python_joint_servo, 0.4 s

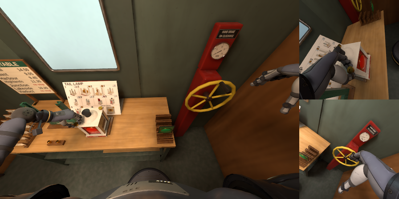R joints -20 76 70 132 93 -104 30, 329 -401 533, 0 0 -100, 100 0 0, 96, tips 15 -12 123, 21 106 124, 4 106 125, -13 107 122, -28 104 102. L joints -5 59 6 92 90 -70 -59, 435 445 195, 0 0 -100, -61 79 0, 18, tips 18 -29 124, 23 -63 125, 6 -62 125, -10 -41 57, -21 -41 52. Torso joints 883. Base. Camera 126 -4 770, 65 -3 -76, -5 -100 0
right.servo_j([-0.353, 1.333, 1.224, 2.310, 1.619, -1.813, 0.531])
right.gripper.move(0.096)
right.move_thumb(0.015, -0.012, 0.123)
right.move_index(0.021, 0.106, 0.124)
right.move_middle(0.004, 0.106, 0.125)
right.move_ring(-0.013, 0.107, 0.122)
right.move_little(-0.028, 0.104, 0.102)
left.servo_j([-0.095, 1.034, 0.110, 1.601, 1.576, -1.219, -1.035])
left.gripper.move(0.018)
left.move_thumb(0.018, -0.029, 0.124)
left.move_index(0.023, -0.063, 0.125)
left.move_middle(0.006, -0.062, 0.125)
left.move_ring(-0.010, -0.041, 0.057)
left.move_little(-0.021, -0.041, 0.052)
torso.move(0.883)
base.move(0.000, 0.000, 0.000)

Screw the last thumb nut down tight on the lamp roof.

right.servo_j([-0.347, 1.334, 1.232, 2.314, 1.628, -1.823, 0.535])
left.servo_j([0.026, 1.044, 0.015, 1.507, 1.656, -1.359, -1.269])
left.gripper.move(0.024)
left.move_thumb(0.018, -0.026, 0.124)
left.move_index(0.023, -0.067, 0.125)
left.move_middle(0.006, -0.066, 0.124)
left.move_ring(-0.009, -0.040, 0.057)
left.move_little(-0.021, -0.040, 0.053)
torso.move(0.881)
